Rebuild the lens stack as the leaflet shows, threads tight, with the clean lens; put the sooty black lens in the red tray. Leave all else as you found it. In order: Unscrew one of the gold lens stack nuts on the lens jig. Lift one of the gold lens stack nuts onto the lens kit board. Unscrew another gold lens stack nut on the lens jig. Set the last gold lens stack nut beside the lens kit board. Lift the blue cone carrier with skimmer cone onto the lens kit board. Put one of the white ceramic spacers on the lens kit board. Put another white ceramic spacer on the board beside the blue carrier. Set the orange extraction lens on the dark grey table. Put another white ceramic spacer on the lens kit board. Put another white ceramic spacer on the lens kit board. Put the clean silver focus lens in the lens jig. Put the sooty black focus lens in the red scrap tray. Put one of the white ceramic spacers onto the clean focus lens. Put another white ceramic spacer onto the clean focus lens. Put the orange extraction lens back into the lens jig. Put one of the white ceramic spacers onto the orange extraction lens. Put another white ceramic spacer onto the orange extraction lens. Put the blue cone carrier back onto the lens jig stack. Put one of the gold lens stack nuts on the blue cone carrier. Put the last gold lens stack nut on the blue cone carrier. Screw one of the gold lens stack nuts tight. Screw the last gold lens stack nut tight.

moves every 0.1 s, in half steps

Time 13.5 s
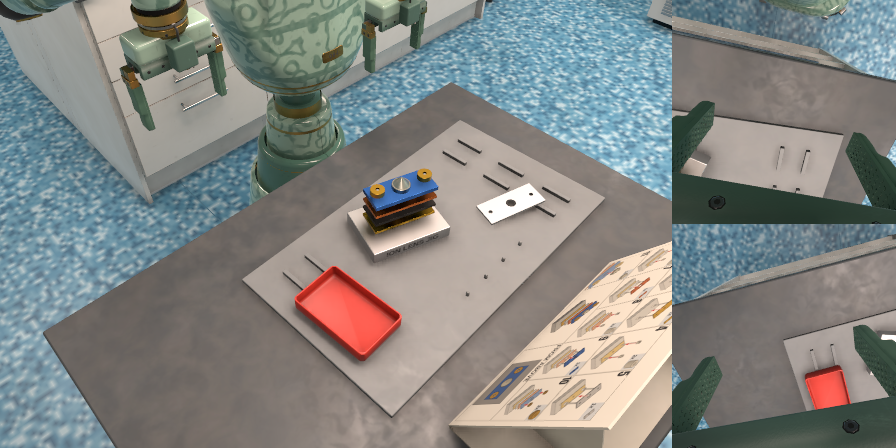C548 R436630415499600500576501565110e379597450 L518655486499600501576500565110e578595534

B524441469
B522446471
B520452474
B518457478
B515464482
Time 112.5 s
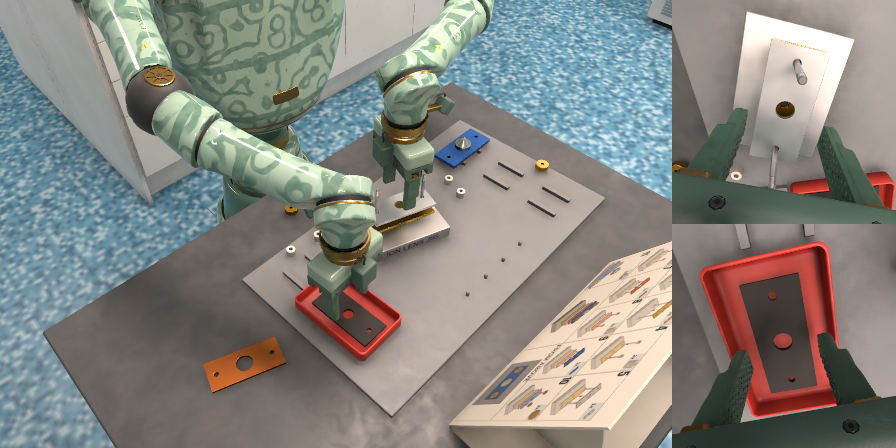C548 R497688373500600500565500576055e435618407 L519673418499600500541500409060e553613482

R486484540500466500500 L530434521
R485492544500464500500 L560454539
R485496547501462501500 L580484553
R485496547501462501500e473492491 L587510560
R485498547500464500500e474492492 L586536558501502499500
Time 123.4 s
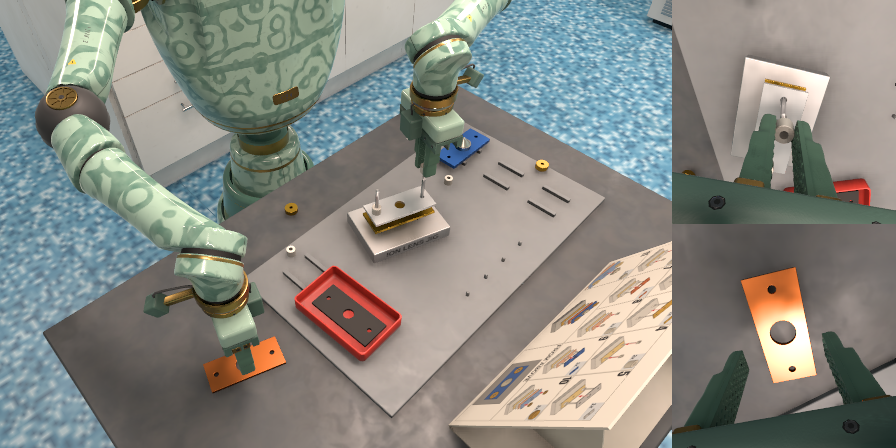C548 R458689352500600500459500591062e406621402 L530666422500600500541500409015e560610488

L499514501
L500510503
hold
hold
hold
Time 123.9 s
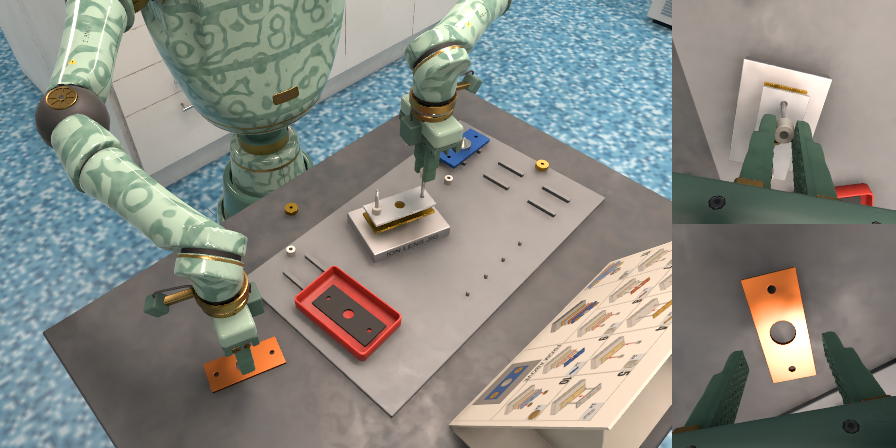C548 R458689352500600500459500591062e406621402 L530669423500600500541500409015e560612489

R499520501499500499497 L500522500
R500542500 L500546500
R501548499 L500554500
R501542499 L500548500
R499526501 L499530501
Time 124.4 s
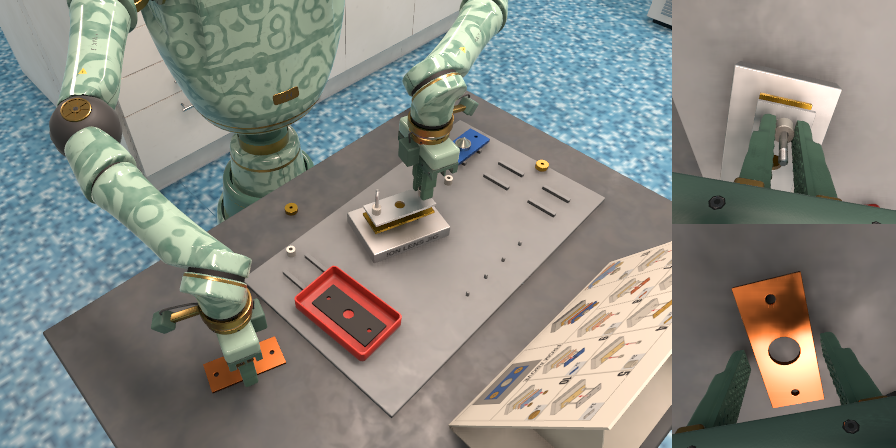C548 R458699352500600500459500591059e409626403 L530680423500600500541500409015e559618489

R499512501 L499512501
R500502500
hold
L501500501
R501500501500500500484 L501500501500500500511
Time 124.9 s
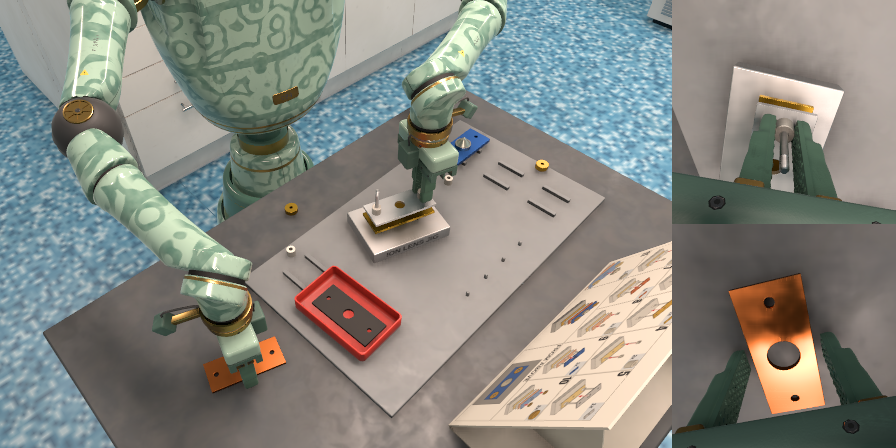C548 R457700352500600500459500591060e409627403 L530681423500600500541500409015e559619489

hold
hold
hold
R499496499 L499494501
R499476499499500499493 L499474501
R501450504499500499504 L500450500
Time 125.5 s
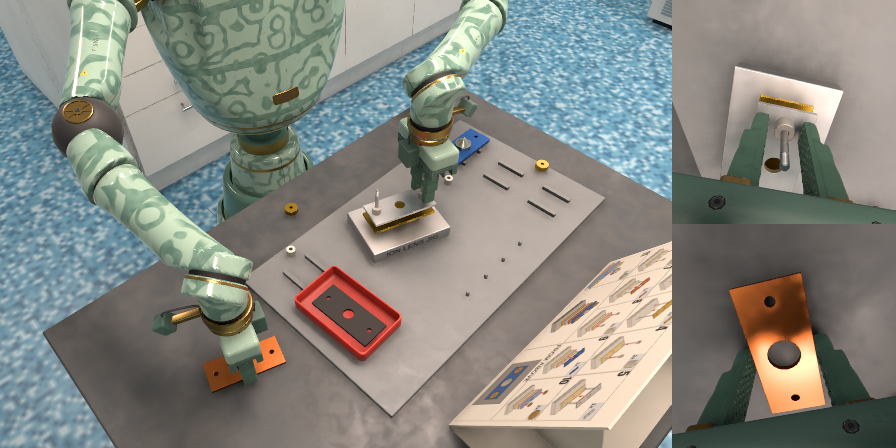C548 R458698352500600500459500591050e408626403 L530679423500600500541500409026e559618489

R519430524 L499432501
R536426543 L502430507
R555430559e504460493 L519446529
R563438567e513462496 L536468555
R569444575501500501500e525468497 L546494573
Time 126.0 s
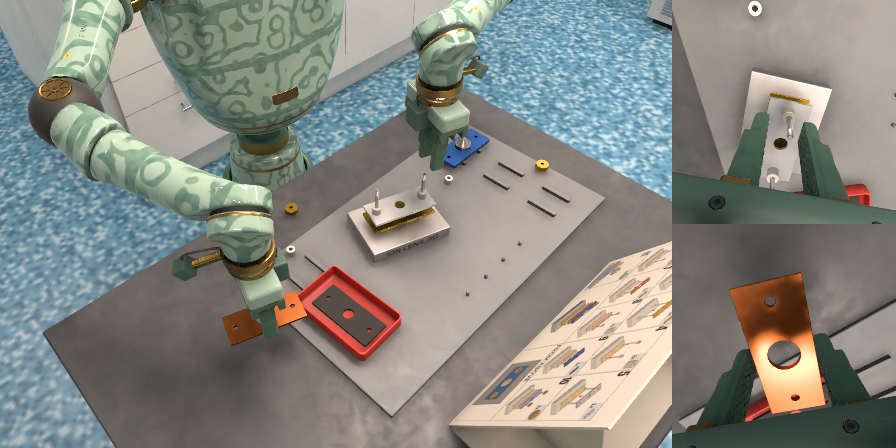C548 R468680363501600499459501591050e406616401 L534664428500600500541499409026e565609494

R570450577e534472500 L548518577
R570454577e541472501 L543542570
R569456575 L538560559
R570460577 L529576545501502501500
R572462578 L519580532
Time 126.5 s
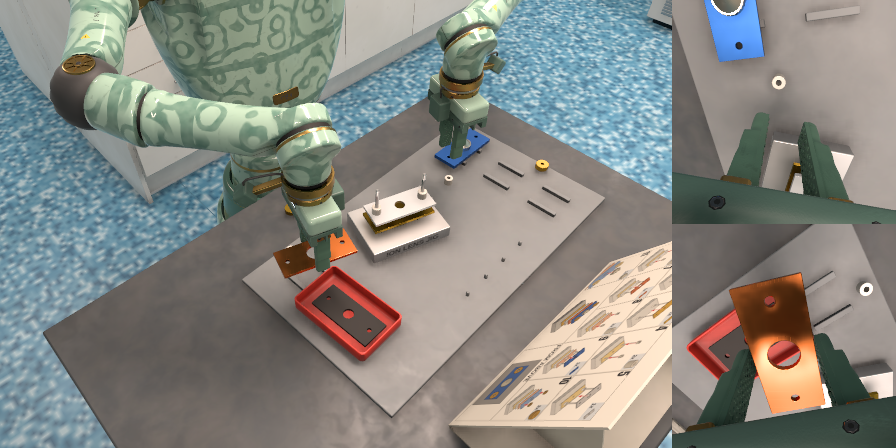C548 R487669383500600499459501591050e417609402 L545677445500600500541500409026e575617511

R572466578 L510570518
R572468578 L503552508
R572472578 L500526503
R573476580 L500508503
R575488581
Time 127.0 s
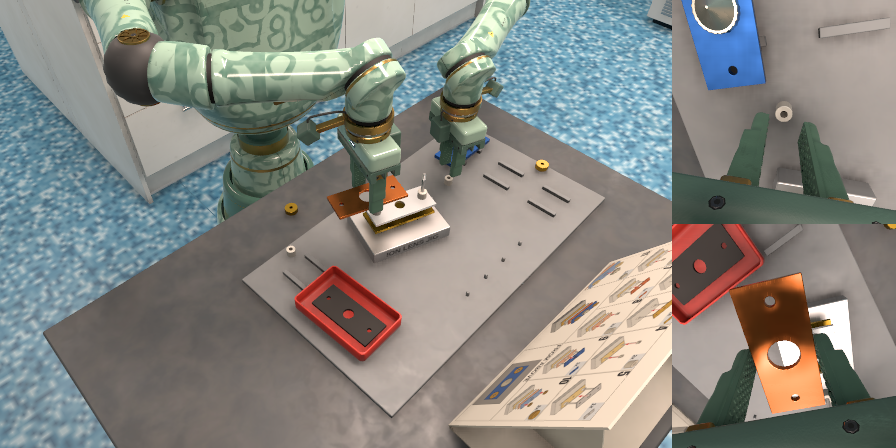C548 R508661404500600499459501591050e435603407 L546688447500600500540500408026e575623513

R572498575
R555516559
R535528539501500499500
R516520518
hold
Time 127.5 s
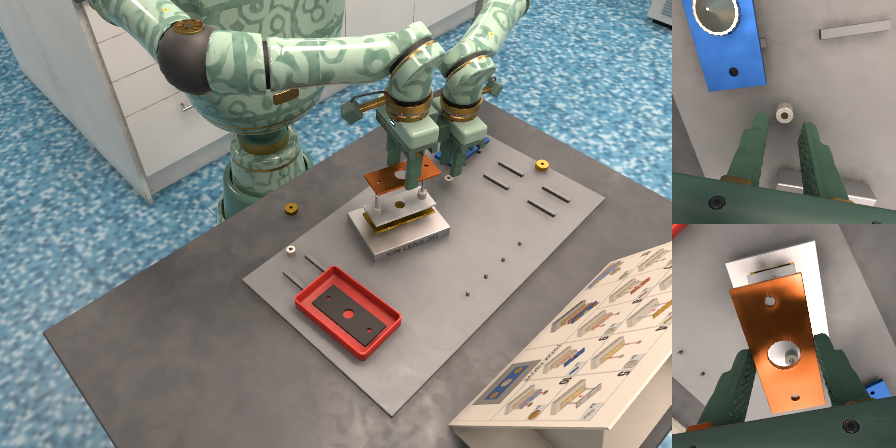C548 R521665418500600500459500591050e448606414 L546688447500600500540500409026e575624513

hold
hold
R496508499
R496516499501500499500
R496518499
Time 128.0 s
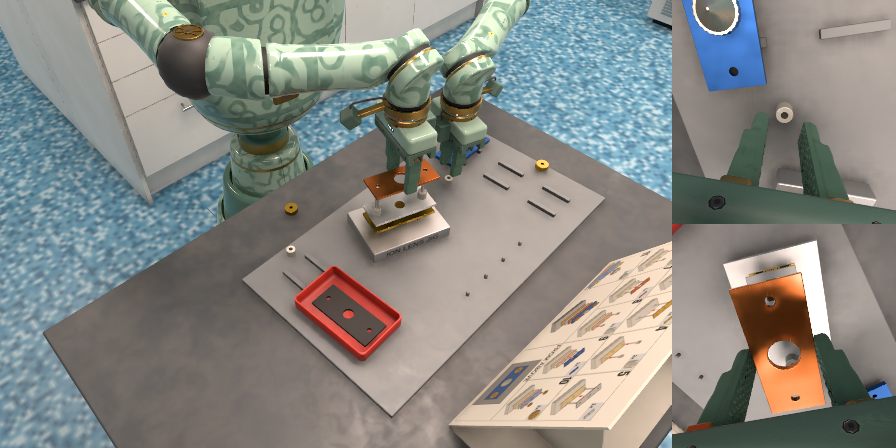C548 R520668417501600500459500591050e448607414 L546688447500600500540500409026e575624513

R497514500
R499508501
hold
R499498501
hold
R499500501 L500504500
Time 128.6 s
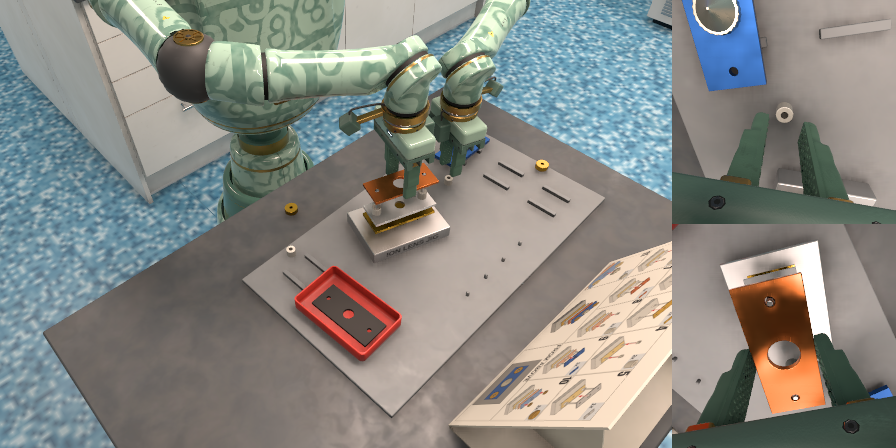C548 R520670417501600500459500591050e447609413 L546688447500600500540500409026e575623513

R499514501 L500528500
R500530500 L500550500501500499500
R500536500 L501540501
R497534500 L500518500
R499520501
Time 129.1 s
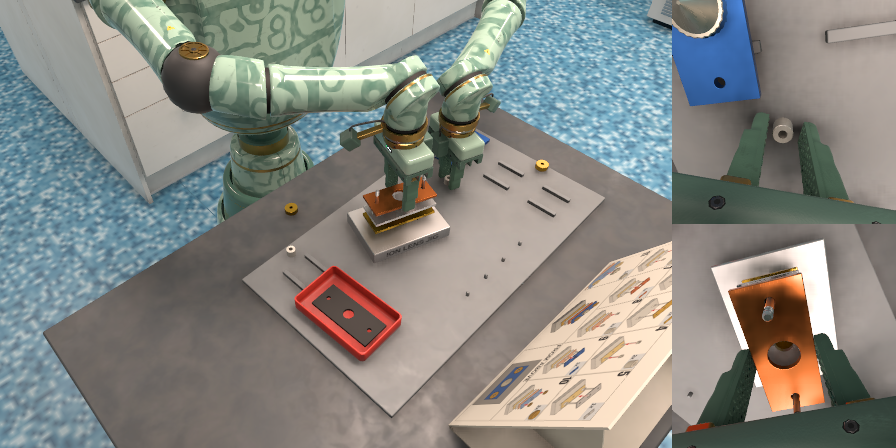C548 R520678417501600501459500591050e448613414 L547697447500600501541501409026e574628513

R499508501
L499498501
hold
hold
R497502500499500501510 L500498500500500500486
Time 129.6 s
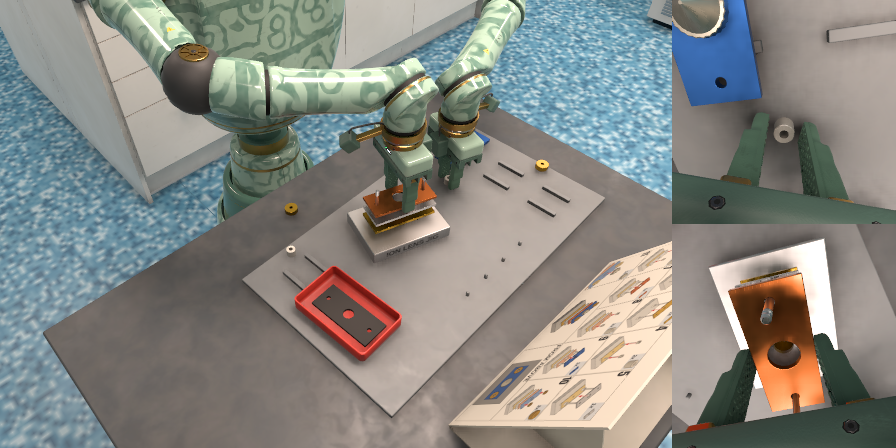C548 R520678417502600501459500591050e447614414 L546697447500600501540500409021e574628513

hold
hold
hold
R500494500 L499500501500500500496
R500478500
R499460501 L499496501
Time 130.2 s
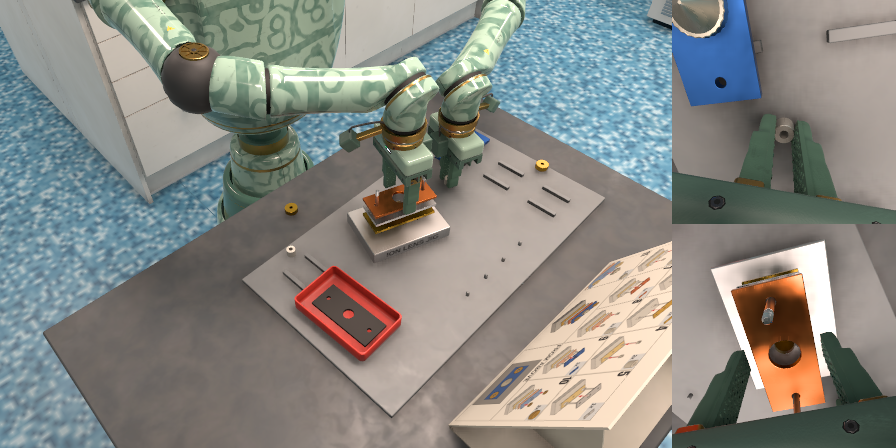C548 R520678417501600500459500591060e448613414 L546697447500600501541501409015e574628513

R499446501 L499482501
R494444500 L499466499
R463454492 L490444487
R428468480500500500467 L481424473
R405486472 L471416461500500500500
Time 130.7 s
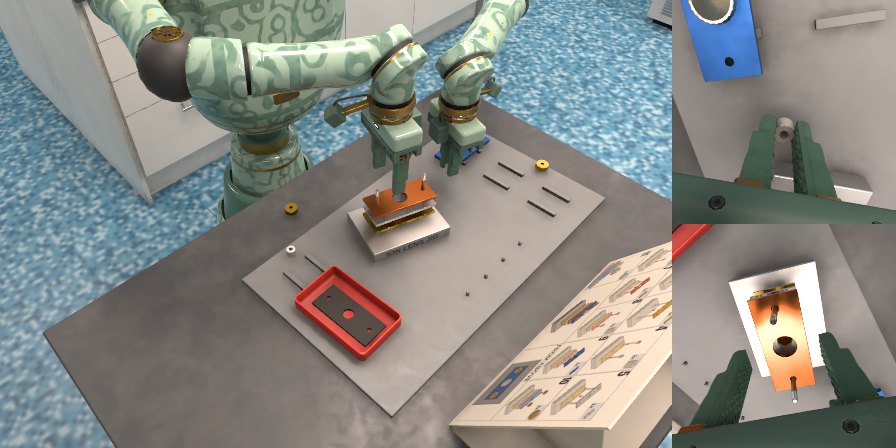C548 R513664415502600500459501591042e439605409 L545685445500600500540500409015e574622510

R398500470 L467416454
R398514473500500503500 L465420450
R401524473 L465424447
R405538475 L462428444
R412550476 L461436443
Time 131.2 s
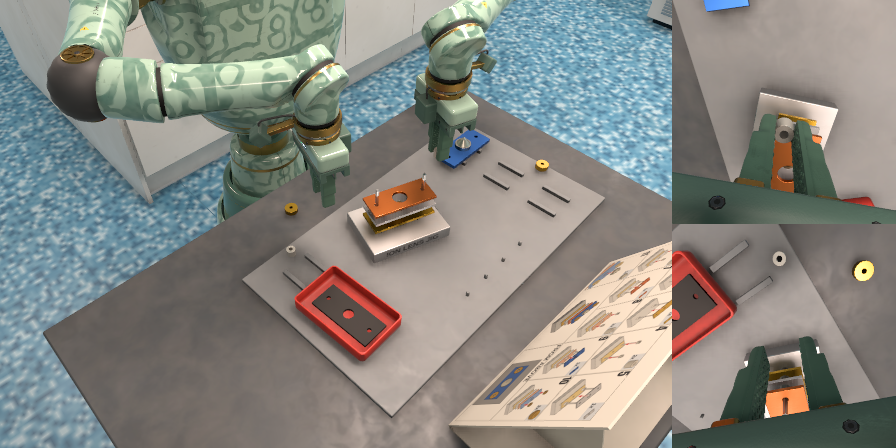C548 R486669408501600499459501591027e414607401 L535664431500600501541501409015e567609496

R425566480500502503500 L467464451499498499500
R443576484 L475494465
R467572491e475534503 L490506482
R483558497
R494532500
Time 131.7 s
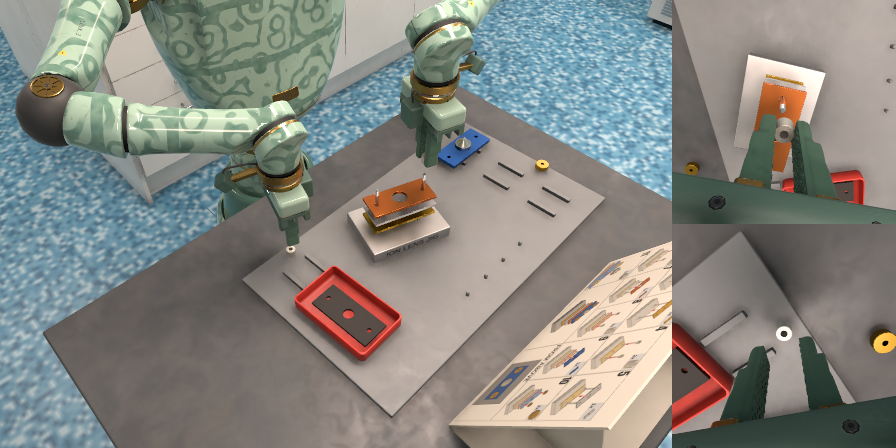C548 R473687404500600500460500592027e402617401 L530660422501600500541500409015e560606488

hold
hold
hold
L500516503
L500532503
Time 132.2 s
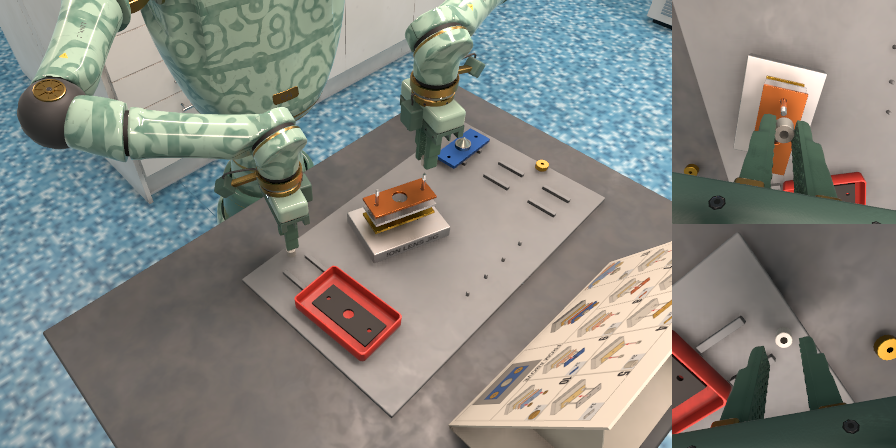C548 R473688404500600499460501592027e402618401 L530663423500600500541500409015e560607488

L499532501
L499522501499500501500
L499516501
L500514500
L500510500
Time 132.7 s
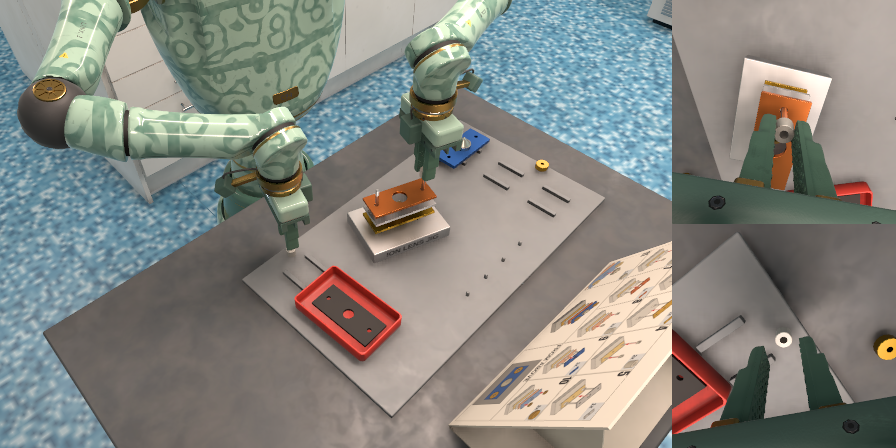C548 R473688404500600499460501592027e402618401 L530669423500600500541500409015e560611489

hold
hold
hold
R501530501501500501500 L500526503
R501556501 L500548500
R500544500 L500540500
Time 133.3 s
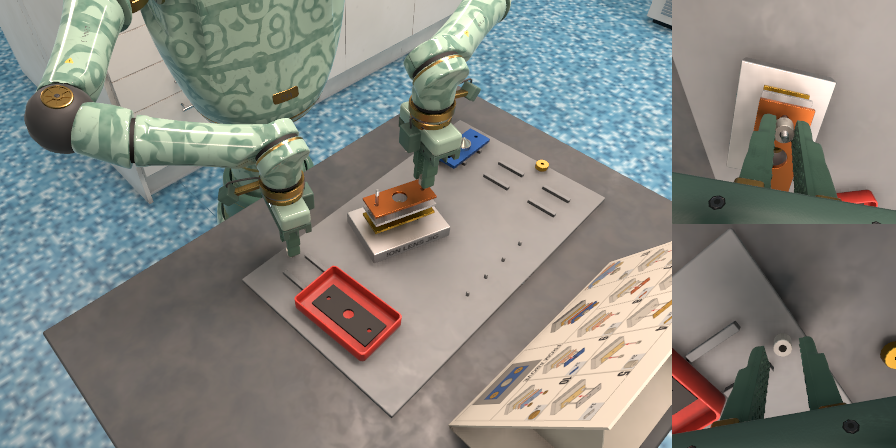C548 R473693404499600500460499591027e403621402 L530672423500600500541500409015e560615489

R500516500 L499516501
R499504501 L499504501500500500500
hold
hold
R500498500500500500485 L499502501500500500511
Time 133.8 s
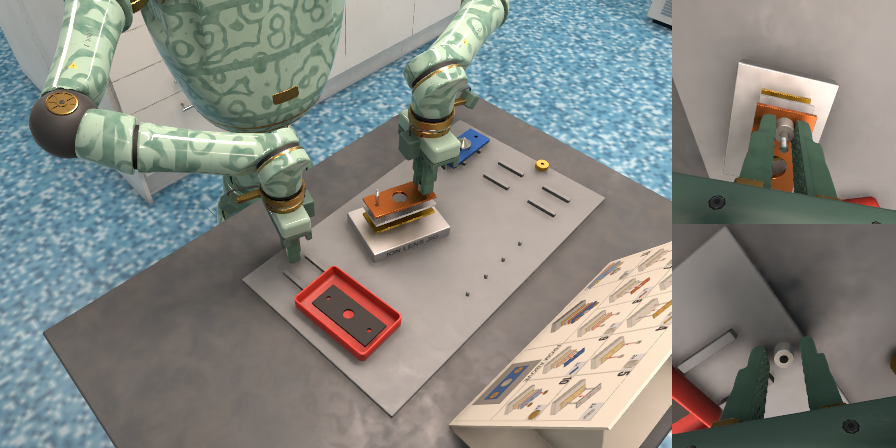C548 R473697404499600500460500592027e404623402 L530676423500600500541500409015e559616489

hold
hold
hold
R499496501 L500492500
R499484501 L500460500
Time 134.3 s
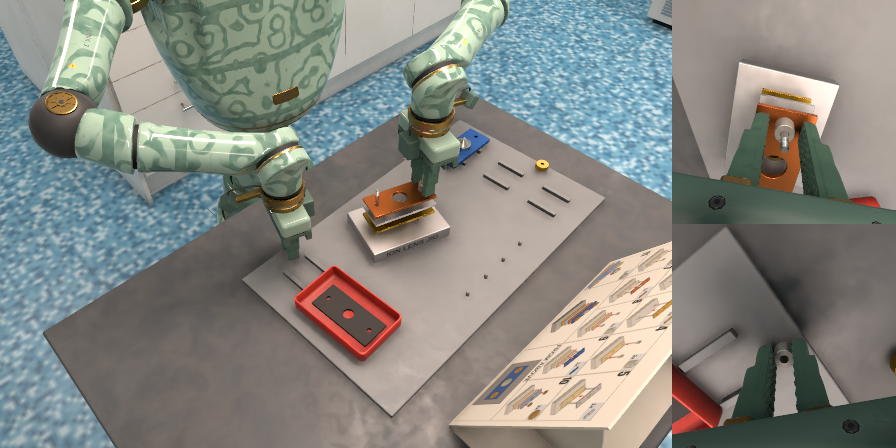C548 R473696404499600500460500592015e403622402 L530675423500600500541500409026e560616489

R503468503 L503430506
R526446508 L515436531500494500500
R548430513 L531462558500488500536
R565424519 L544494576500484500500
R572426520 L547518584501482501500
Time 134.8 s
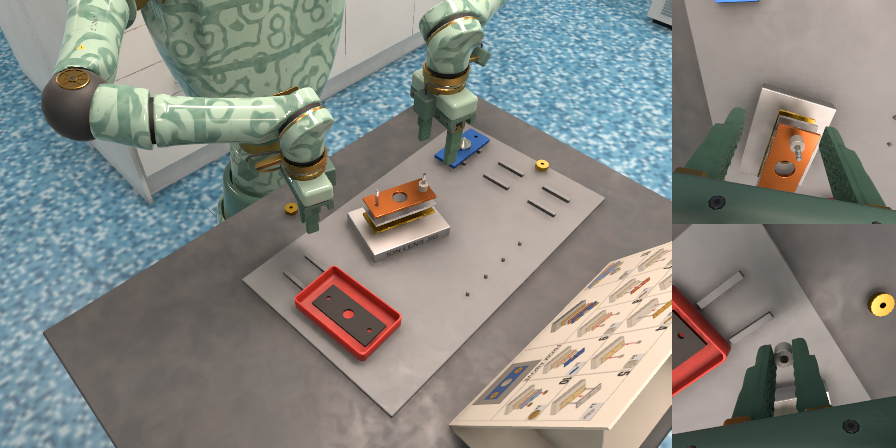C548 R482682406499600500460500592015e411614401 L536664433500600499548499412062e568608498

R575428520 L547532587501484501500
R577430519 L545538586503484500500
R578432520 L545542583503484500500
R578438520 L545544583501484501500
R568456519500498497500 L545546583500482500500
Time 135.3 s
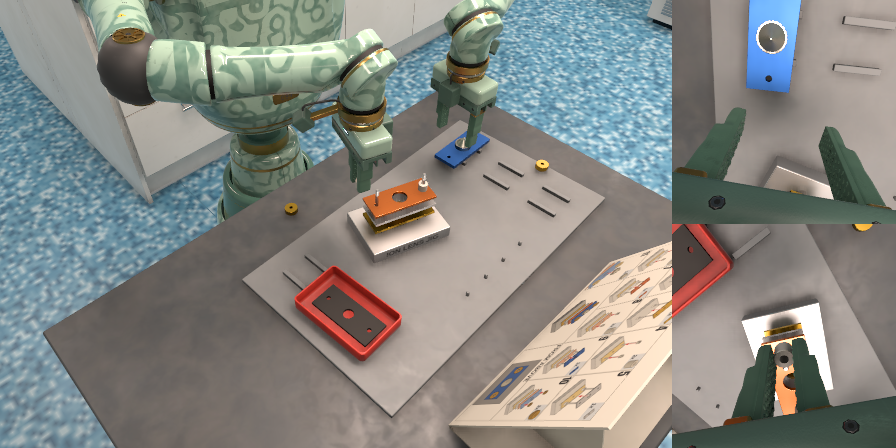C548 R505662412499600500460499591015e432603406 L550676457500600499562500422062e580613521

R553476515 L542546577501484499500
R528490508 L532540562503488500500
R509498503500500500500 L522530544501490501500
L510516524500494500500
R497500500
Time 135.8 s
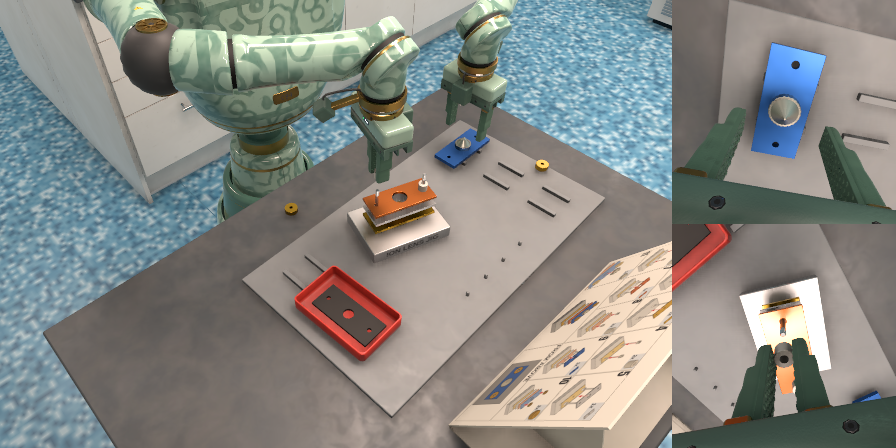C548 R511660413500600500459500591015e439602409 L556684470500600500569500428062e583617536

hold
hold
R497516500
R496530499
R499530499
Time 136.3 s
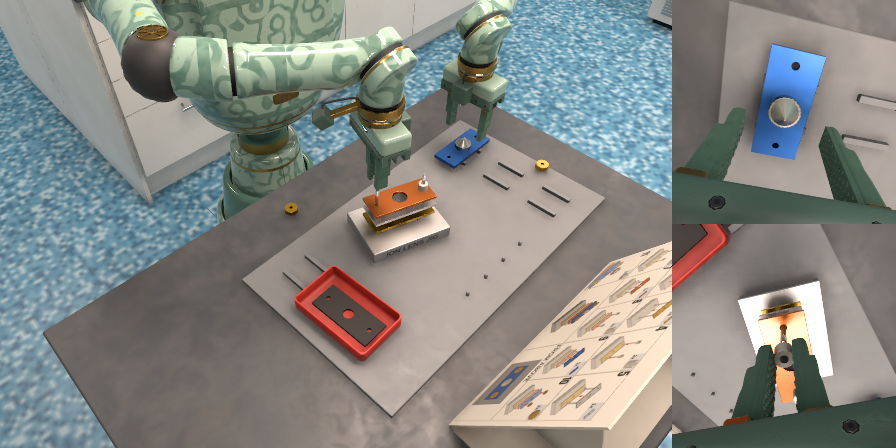C548 R510664413500600500459499591015e438604408 L556684470500600500569500428062e583617536

R500520500499500499500
R499516501
R499514501
R499510501
L500500500
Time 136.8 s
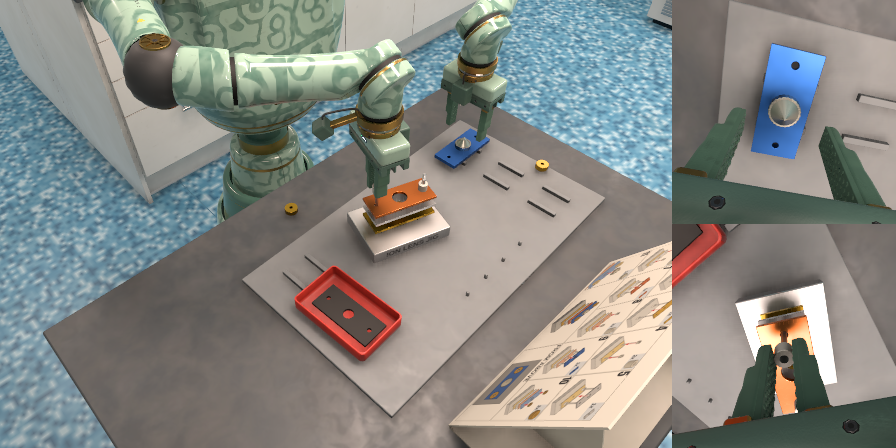C548 R510668413500600500459500591015e438607408 L556684470500600500569500428062e583617536

hold
hold
R500526500 L500524500500500500497
R500548500 L499548499
R500540500 L499554499
R500516500 L500546500
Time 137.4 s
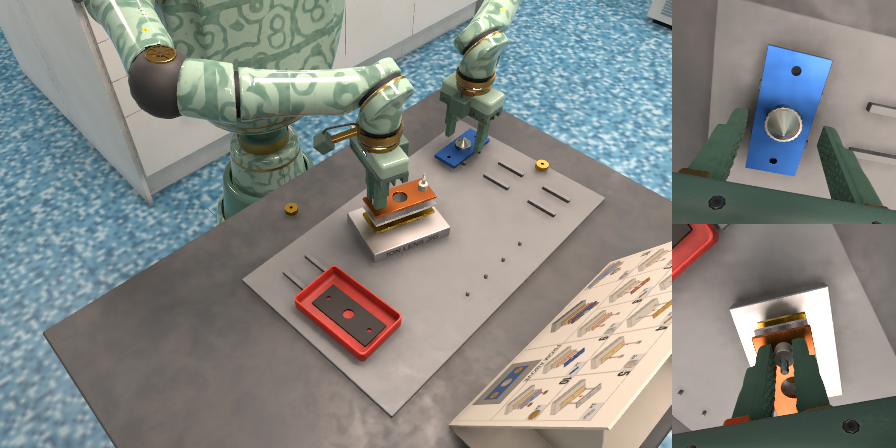C548 R510675413500600500459500591015e438612409 L556692469500600500569501428059e582621535

R499504501 L499530501
L499514501
hold
hold
R500498500500500500511 L499500501500500500484
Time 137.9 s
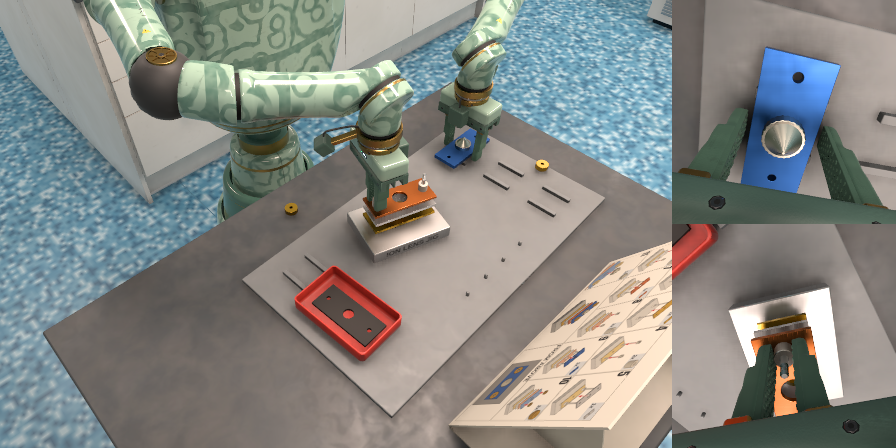C548 R510676413500600500459500591015e438612409 L556696469500600500569500428059e582623535

hold
R499500501
L500498500
R499494501
R500462500 L500498500501500499492
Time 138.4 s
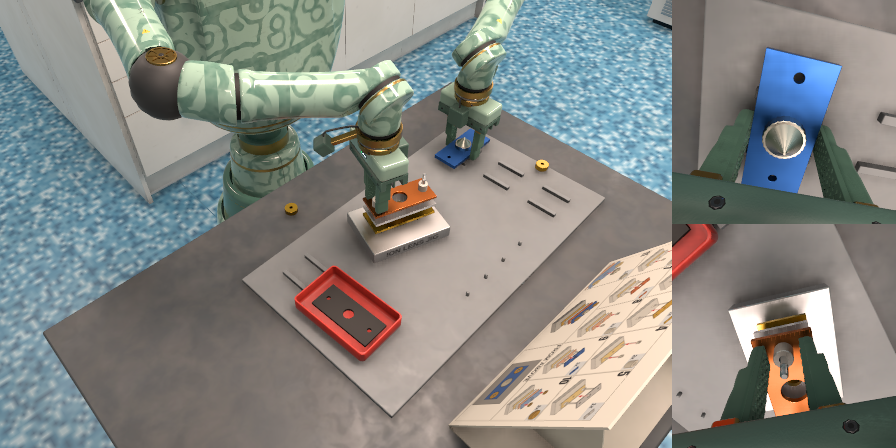C548 R510676413500600500459500591026e438612408 L556696469500600500569500428050e581623535

R496432501500498500500
R483440509500486500500
R469466515500472500500 L499496501
R461484518500464500500 L499484501
R455492520500460500509 L497464497
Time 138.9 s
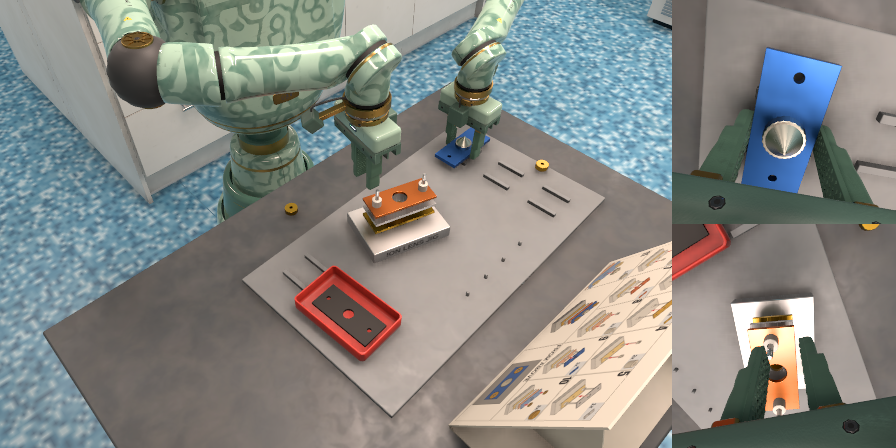C548 R505664415501600500443501582026e433605406 L556695469500600501569501428050e582623535

R454496522501460501500 L493434490499506499500
R452500521501462501500 L484410479500510500500
R452504521500462500500 L471404461500512500500
R454508522500462500500 L460414444500514500500
R455512520500462503500 L451426430500516500500
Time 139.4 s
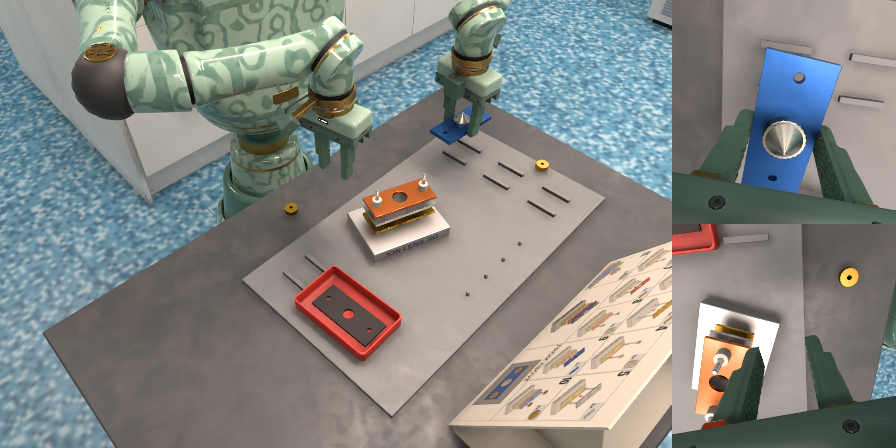C548 R492664421501600500418501557035e422608403 L551674461500600500563500422050e581613526

R456514519500462503500 L445438422500514500500
R456516519500462500500 L441450417500514500500
R458520520500462500500 L438462415500514500500
R459524519500462500500 L436472410499514501500
R462528519501462501500 L436480410497514500500
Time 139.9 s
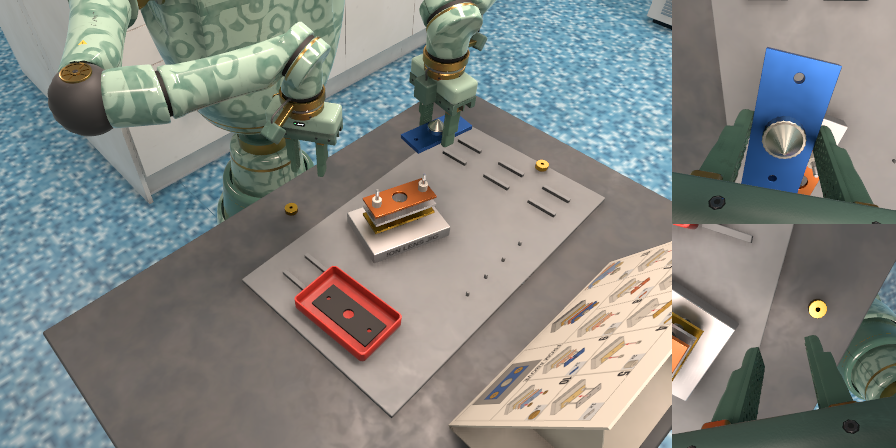C548 R481670426500600500403500523035e413613401 L535662439500600501552501414050e571606501

R466532515500462500500 L436492410497514500500
R469536515500462500500 L439502413497514500500
R475538512500462500500 L451520433499512499500
R480542512500462500500 L468530455499508499500
R486546509500462500500 L486522478497504500500
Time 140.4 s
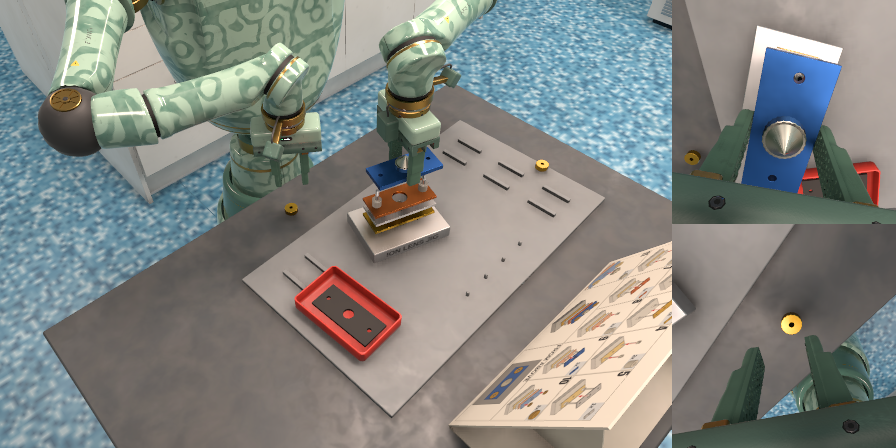C548 R474679429500600500400500491035e407623402 L521664420500600501542501409050e553609483

R490546507500464500500
R493538504500470500500
R496528501500478500500
R499514501499488499500
hold
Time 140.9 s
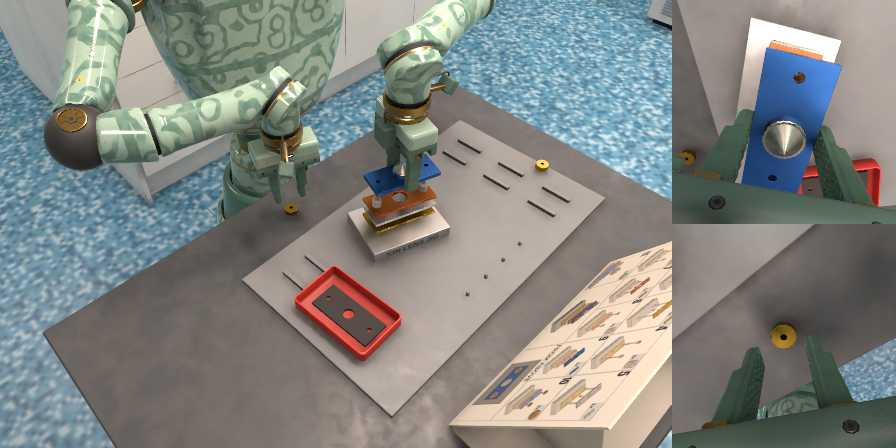C548 R472689431500600500407500463035e405630404 L520666418500600500541500409050e553610482

R500500500
hold
L499500501
L499508501499500499500
L499516501496500499500
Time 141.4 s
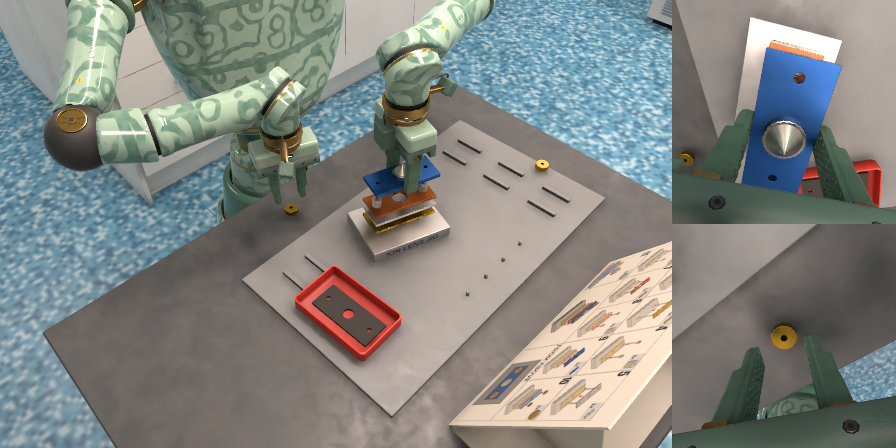C548 R472689430500600500407500463035e405630404 L520667418500600500541500409050e553610483

L499518501
L499516501
L501510501
hold
hold
hold
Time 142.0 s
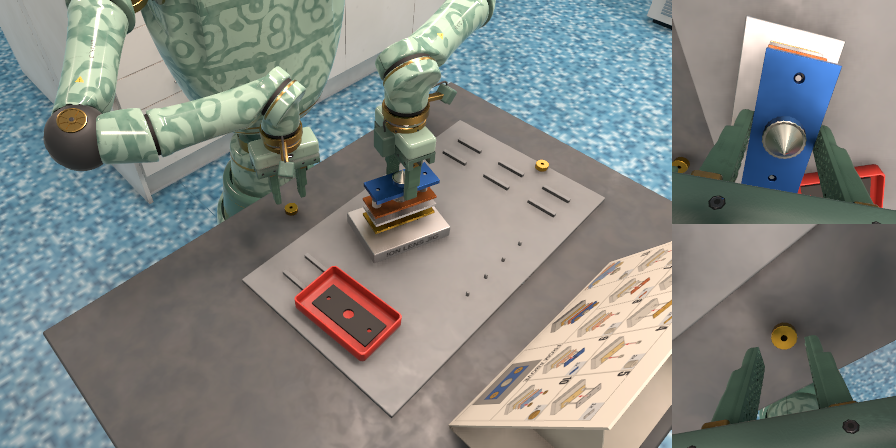C548 R472689430500600500407500463035e405630404 L520670418501600498541498409050e554613483

R499516501500500500497 L499510501
R500534500 L499522501
R500540500 L500520500
R500532500500500500500 L500510500
R499520501
